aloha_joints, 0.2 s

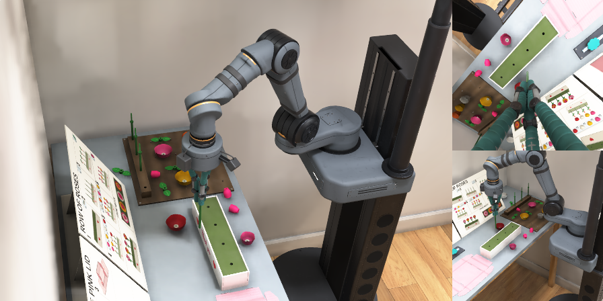R joints -14 -10 15 102 -22 75 4, 516 169 185, 0 -1 -100, 0 100 -1, 2. Torso joints 714. Base. Camera 821 1331 1332, -23 -74 -63, -96 27 5
[-0.239, -0.181, 0.262, 1.777, -0.378, 1.306, 0.064, 0.02, 0.714, 0.000, 0.000, 0.000]

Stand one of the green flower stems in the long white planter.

[-0.337, -0.209, 0.259, 1.747, -0.385, 1.349, 0.173, 0.00, 0.714, 0.000, 0.000, 0.000]
